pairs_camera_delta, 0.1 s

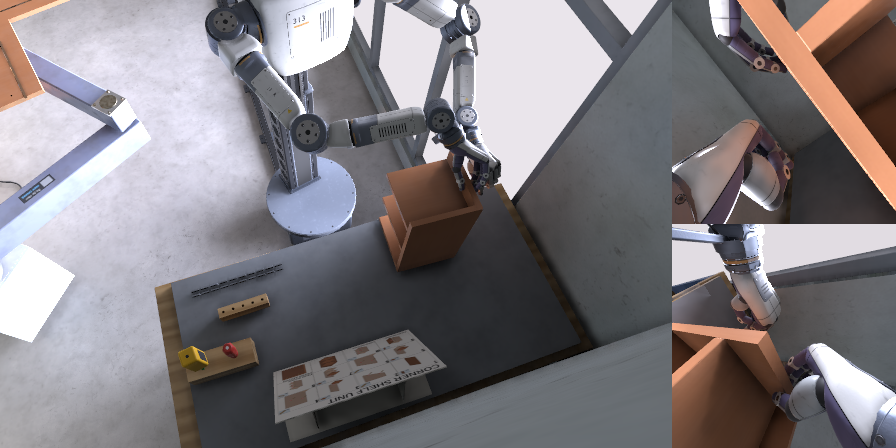R 354 -104 1229, 2 92 39, 97 -11 20, 10, tips 16 34 124, 21 59 125, 4 59 125, -13 58 122, -28 55 109. L 439 -98 1373, 20 88 43, -24 -38 89, 0, tips 21 -44 80, 18 -45 124, 6 -44 74, -10 -40 66, -23 -38 59. Base. Camera 1412, 0 -43 -90

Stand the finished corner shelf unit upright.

R: position x=+0 y=-2 z=+4 rotation rx=+0.6 ry=-0.3 rz=+0.2 grip=+1 thumb thumb_x=+0 thumb_y=-2 thumb_z=+0 index index_x=+0 index_y=+2 index_z=+0 middle middle_x=+0 middle_y=+2 middle_z=+0 ring ring_x=+0 ring_y=+2 ring_z=+0 little little_x=+0 little_y=+2 little_z=+0 | L: position x=+0 y=-1 z=+0 thumb thumb_x=+0 thumb_y=-1 thumb_z=+0 index index_x=+0 index_y=-1 index_z=+0 middle middle_x=+0 middle_y=+0 middle_z=+0 ring ring_x=+0 ring_y=+0 ring_z=+1 little little_x=+0 little_y=+0 little_z=+0 | base forward=+0 left=+0 turn_left=+0.0
